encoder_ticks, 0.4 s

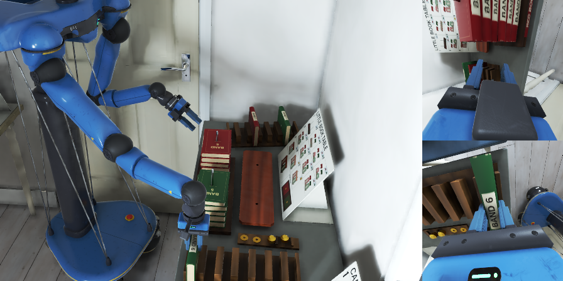R joints 15 54 38 0 -93 -122, 693 -384 117, 0 0 -100, -96 -29 0, 28. L joints 4 -28 140 4 -57 -95, 431 228 158, 81 0 -58, -58 0 -81, 43. Torso joints 620. Base. Camera 1097 -1289 1209, -30 77 -57, 93 37 2
2222,2667,2485,2047,991,659,28,2099,1724,3638,2099,1401,967,43,620,0,0,2048

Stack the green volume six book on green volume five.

2238,2617,2729,2081,846,654,0,2099,1723,3638,2099,1402,967,43,620,0,0,2048
